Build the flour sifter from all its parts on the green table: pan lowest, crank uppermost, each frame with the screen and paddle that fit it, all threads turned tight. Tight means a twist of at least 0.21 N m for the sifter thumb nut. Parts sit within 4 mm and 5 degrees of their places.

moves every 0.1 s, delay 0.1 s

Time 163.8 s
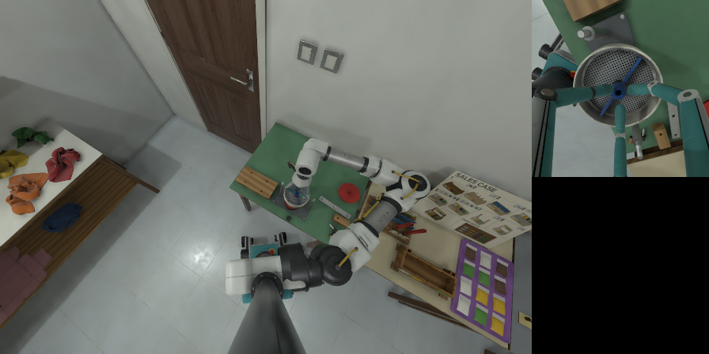C567 R542716321504600496599497513028t500480698i516510698m481511699e624647300

R531474566502498501500t500482501i516509501m484509500
R534484572502498501500t500483500i516509500m485509500
R535491575503497501500t500483500i515509500m485509500
R536493575503497501500t500483500i515509500m485508500
R536494576503497501500t500484500i515508500m485508500e491499511
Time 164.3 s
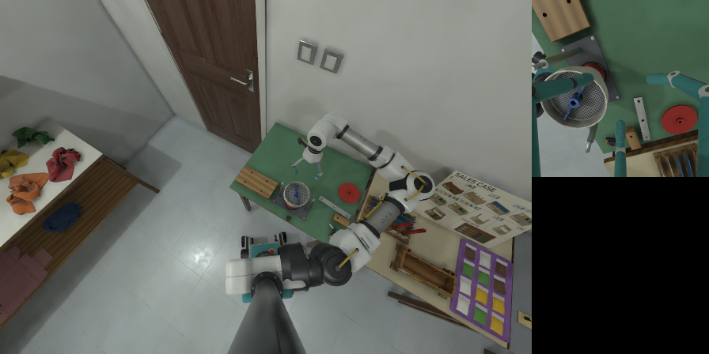C567 R553706347502600497599499516088t500450699i543525700m456525699e624645299

R532495568503498501500t500484500i515508500m485508500e489498513
R526496556t500484500i515508500m486509500e490497511
R518497540502499500500t500487500i512507500m489507500
R511497524
R505498513
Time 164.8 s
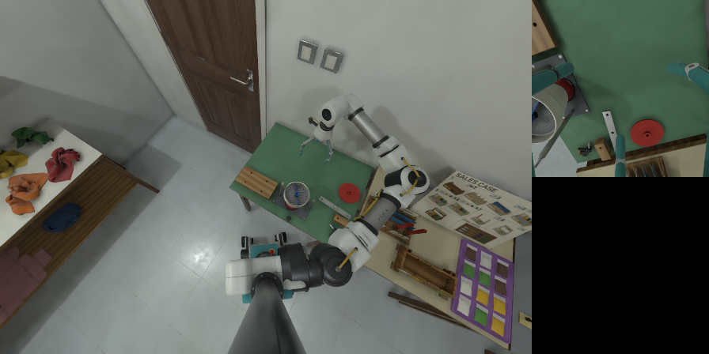C567 R566704372500600499598501519143t500422699i567538700m433539700e620644303

hold
R500498501
hold
hold
hold
B499500499
